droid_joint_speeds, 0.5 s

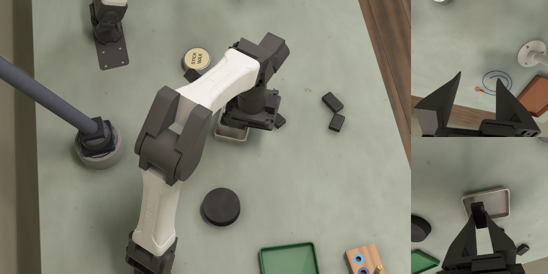R joints 44 24 94 63 90 73, 290 -22 44, 1 0 -100, 48 88 0, 24. L joints 0 26 72 83 89 3, 398 294 122, -2 -1 -100, -4 100 -1, 75. Camera 177 -701 1324, 3 45 -89, 97 -21 -7

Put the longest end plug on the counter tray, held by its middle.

[0.01, 0.06, 0.11, -0.15, 0.00, 0.00, 0.81, 0.00, 0.00, 0.00, 0.00, 0.00, 0.00, 0.00]
